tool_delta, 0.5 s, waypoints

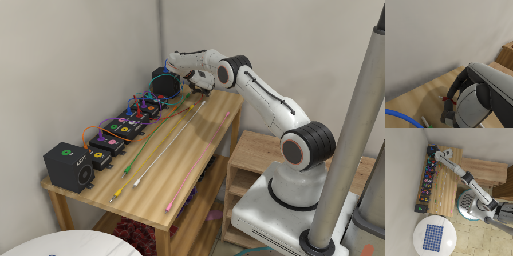R 54 755 1494, -3 91 41, 99 -4 16, 0, tips 24 52 154, 26 78 156, 9 62 92, -14 58 82, -30 58 75. Base. Camera 1620, 0 55 84, 100 -1 0

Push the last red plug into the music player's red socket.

R516472460506487438500t502513494i502487493m500502496r499503497l500501498 B500500500
